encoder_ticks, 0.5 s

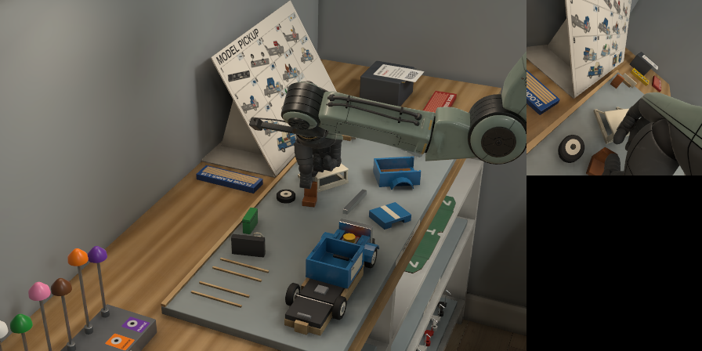R joints -25 22 78 -38 -103 91, 612 107 66, 0 0 -100, 26 -96 0, 8, tips 23 37 129, 24 75 130, 8 52 90, -13 49 80. Torso joints 743. Camera -189 1365 937, 51 -70 -50, -81 -59 -2
1768,2298,2933,1620,871,3088,8,23,37,129,24,75,130,8,52,90,-13,49,80,743

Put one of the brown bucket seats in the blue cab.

1768,2296,2910,1623,891,3104,6,23,40,129,24,73,130,8,52,90,-13,49,80,743
